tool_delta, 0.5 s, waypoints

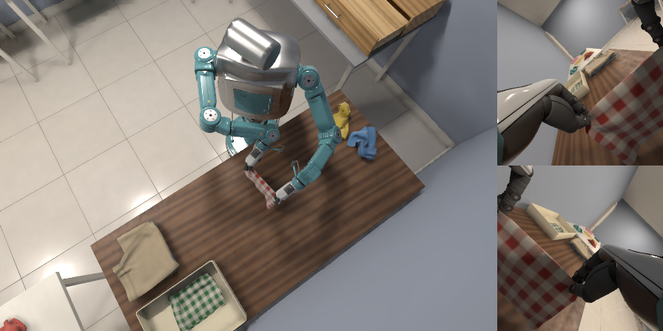R 8 1279 373, -21 95 -22, -66 -30 -69, 0, tips 15 32 124, 21 46 124, 8 47 125. L 139 1280 223, -22 96 -19, 74 29 60, 0, tips 16 -36 125, 22 -48 125, 4 -47 124. Base. Camera 1487, 0 96 29, 100 0 0

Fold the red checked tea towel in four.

R473581478489510472500t503524491i497485492m497492494 L526465463510492476500t503471488i497518491m501507496 B500500500
